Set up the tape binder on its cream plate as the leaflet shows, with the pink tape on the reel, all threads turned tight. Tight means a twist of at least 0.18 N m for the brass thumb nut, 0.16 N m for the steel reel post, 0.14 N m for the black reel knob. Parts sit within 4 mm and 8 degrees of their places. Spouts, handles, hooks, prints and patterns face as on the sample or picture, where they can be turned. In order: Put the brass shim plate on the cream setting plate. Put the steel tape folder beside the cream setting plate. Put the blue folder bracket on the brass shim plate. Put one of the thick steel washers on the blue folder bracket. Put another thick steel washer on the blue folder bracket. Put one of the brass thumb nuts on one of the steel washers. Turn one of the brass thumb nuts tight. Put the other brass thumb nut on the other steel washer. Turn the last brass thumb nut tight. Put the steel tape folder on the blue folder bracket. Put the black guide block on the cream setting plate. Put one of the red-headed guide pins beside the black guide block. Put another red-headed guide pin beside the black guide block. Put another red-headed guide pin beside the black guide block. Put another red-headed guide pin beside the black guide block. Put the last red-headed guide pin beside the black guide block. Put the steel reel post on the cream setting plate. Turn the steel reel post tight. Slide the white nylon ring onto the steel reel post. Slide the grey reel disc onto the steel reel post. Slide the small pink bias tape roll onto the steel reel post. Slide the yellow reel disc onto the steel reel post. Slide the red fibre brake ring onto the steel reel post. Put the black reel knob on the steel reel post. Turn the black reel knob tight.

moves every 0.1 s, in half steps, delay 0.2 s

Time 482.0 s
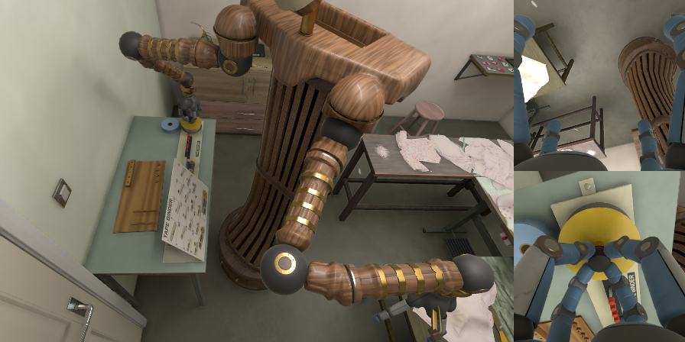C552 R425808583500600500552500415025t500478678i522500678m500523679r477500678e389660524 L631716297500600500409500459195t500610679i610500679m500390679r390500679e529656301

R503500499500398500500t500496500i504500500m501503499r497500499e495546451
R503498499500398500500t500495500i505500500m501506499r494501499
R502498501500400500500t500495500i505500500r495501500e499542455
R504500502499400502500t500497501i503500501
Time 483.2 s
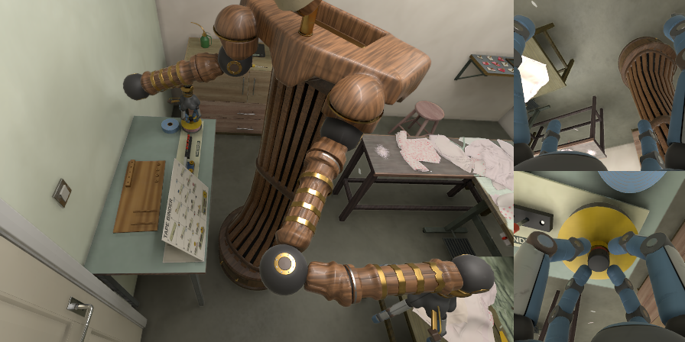C552 R425808583500600500538500593039t500471679i529500679m500530679r470500679e392690498 L631716296500600500409500459195t500610679i610500679m500390679r390500679e528656301

R502500501499402502500t500505500r506500500
R502500501500430500500t500505500i495500500m500494500r506500500e524540474
R504500500500472500500t500505500i493500500m500495500r506500500
R502498501t500503499i495500498m500496498r504500498
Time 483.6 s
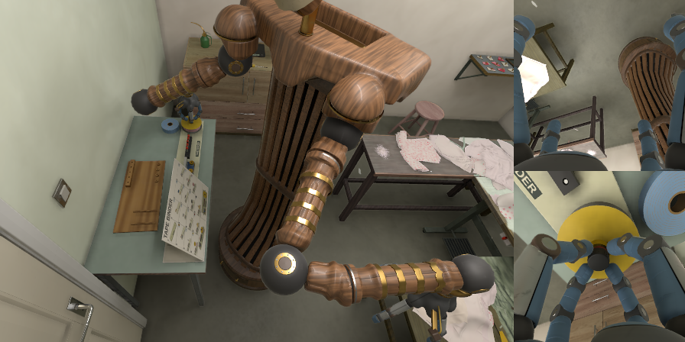C552 R425808583500600500465500594030t500475679i527500680m500525679r475500679e399703490 L631716296500600500409500459195t500610679i610500679m500390679r390500679e529656301

Rt500505497i492500496m500492496r507500496
Rt500507496i490500494m500489494r510500494
R502500501500532500500t500509495i488500493m500487493r513500493
R502498501500576500500i488500493m500487493e471452524
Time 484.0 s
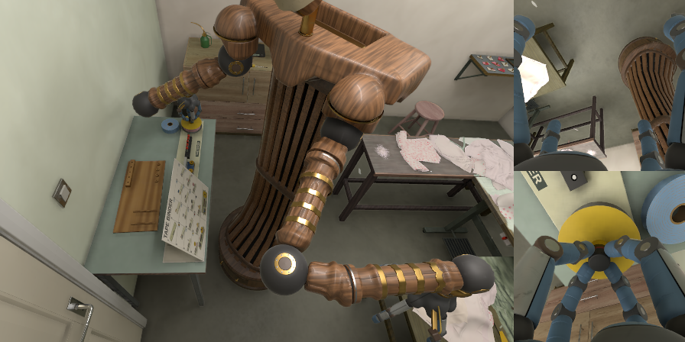C552 R425808583500600500460500591025t500477679i523500679m500522679r478500679e400705488 L631716296500600500409500459195t500610679i610500679m500390679r390500679e529656301

R502498501500600500500t500510494i487500492m500486492r514500492
R502498501500606500500t500511494i485500492m500484491r516500491e466434537
R502496501500606500500i484500492m500483491r517500491
R502496501500604500500r516500491e475438537
